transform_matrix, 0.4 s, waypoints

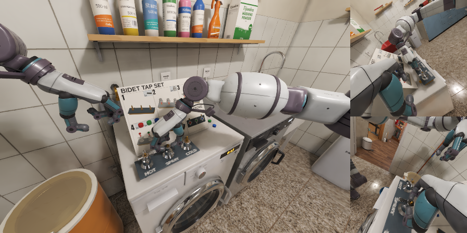R 596 -25 62, -2 0 -100, -21 98 1, 9, tips 24 36 133, 27 77 135, 8 55 79. L 581 180 199, 0 1 -100, -34 94 1, 28, tips 24 -24 133, 25 -92 135, 9 -54 93. Base. Head -8 31. Camera 264 -12 414, 85 -11 -52, -13 -99 0
right matrix: -0.977 -0.212 -0.016 0.596 -0.212 0.977 0.003 -0.025 0.015 0.007 -1.000 0.062; gripper: 0.009; thumb: 0.024 0.036 0.133; index: 0.027 0.077 0.135; middle: 0.008 0.055 0.079
left matrix: -0.940 -0.340 0.003 0.581 -0.340 0.940 0.007 0.180 -0.006 0.005 -1.000 0.199; gripper: 0.028; thumb: 0.024 -0.024 0.133; index: 0.025 -0.092 0.135; middle: 0.009 -0.054 0.093
base: 0.000 0.000 0.000
head: -0.133 0.547

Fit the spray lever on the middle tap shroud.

right matrix: -0.977 -0.212 -0.017 0.596 -0.212 0.977 0.002 -0.025 0.016 0.005 -1.000 0.060; gripper: 0.022; thumb: 0.024 0.026 0.134; index: 0.026 0.087 0.135; middle: 0.008 0.055 0.085
left matrix: -0.940 -0.340 0.003 0.582 -0.340 0.940 0.007 0.180 -0.005 0.005 -1.000 0.199; index: 0.024 -0.092 0.136; middle: 0.009 -0.055 0.092
head: -0.134 0.546
